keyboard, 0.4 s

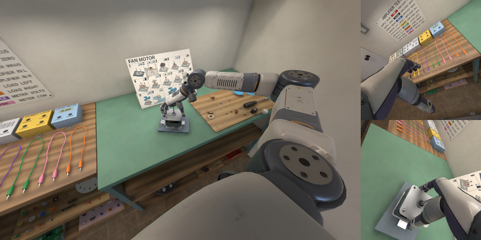R -35 442 459, 0 100 -1, -100 0 6, 89, tips 16 -6 125, 23 97 127, 6 99 125, -10 43 56, -22 41 51. L -518 227 -49, 0 100 0, 59 0 -81, 96, tips 15 12 123, 21 -106 124, 4 -106 125, -13 -107 122, -28 -104 102. Base. Camera 530, 0 73 69, 100 0 0

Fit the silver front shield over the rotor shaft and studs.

R> r13 z2 thumb 0 -1 0 index 0 2 -1 middle 0 2 0 ring 0 -1 1
